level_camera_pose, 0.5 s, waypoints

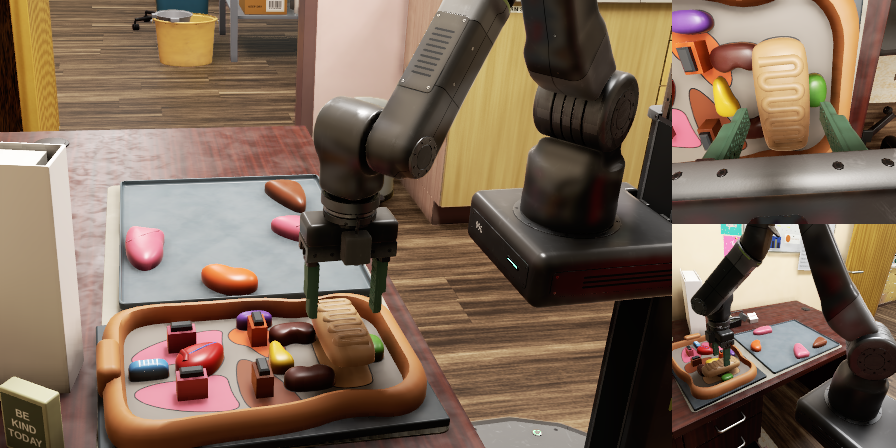R 37 552 954, 0 100 0, 97 0 25, 71. Camera 1401, 2 42 91, 100 -5 0
R509638488500600500597500525071

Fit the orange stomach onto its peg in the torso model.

R487637515500600500568500574060
